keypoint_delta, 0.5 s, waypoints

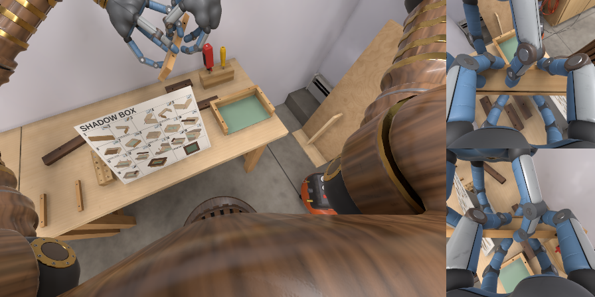R -147 356 578, -67 73 7, 59 48 66, 54, tips 0 -37 179, 37 0 179, 0 37 179, -37 0 178. L -176 368 539, 70 71 -7, 43 -50 -75, 89, tips 0 55 178, 55 1 178, -3 -53 178, -55 -2 178. Base. Camera 746, 0 91 42, 100 0 0

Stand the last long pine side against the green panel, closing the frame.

R500500500510508510491492489t500508500i491500500m500491500r507500500 L500499499494509514506492491t499488497i484489496m513516495r518513495 B500500500
